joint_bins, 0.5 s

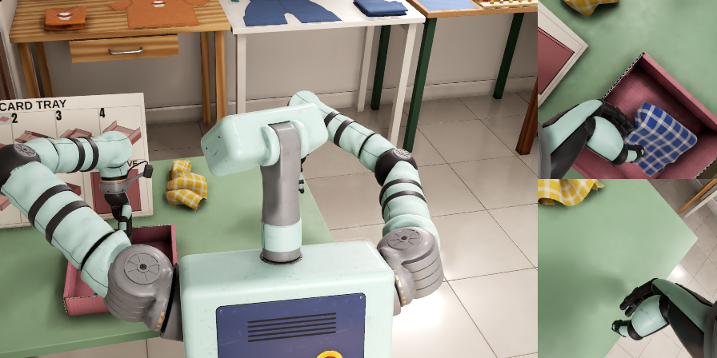R joints 98 40 -61 59 134 -130 86, 602 -141 64, -71 -2 -70, 70 1 -71, 18, tips 13 24 105, 18 55 105, 3 54 106. L joints 124 75 -118 99 156 -101 66, 442 280 65, -87 0 -50, -50 0 87, 29, tips 13 -19 105, 17 -60 105, 3 -60 105. Torso joints 126. Base. Camera -636 157 972, 81 -14 -57, -16 -99 3

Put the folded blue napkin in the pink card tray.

128 128 128 128 128 128 128 55 128 128 128 128 128 128 128 128 128 138 143 143 151 94 141 114 159 128 136 128 128 120 128 128 120 128 128 128 128 128
